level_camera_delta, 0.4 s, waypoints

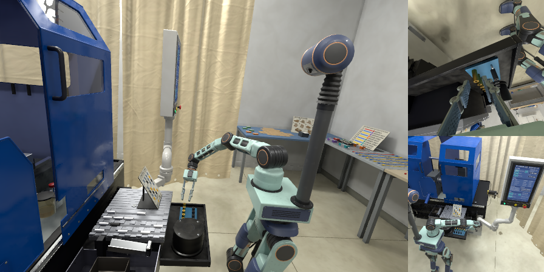R -47 756 1191, -9 70 -71, 99 1 -12, 36. Base. Camera 1514, 2 26 96, 100 -9 0

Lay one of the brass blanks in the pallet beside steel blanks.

R498530488500501500500 B500500500
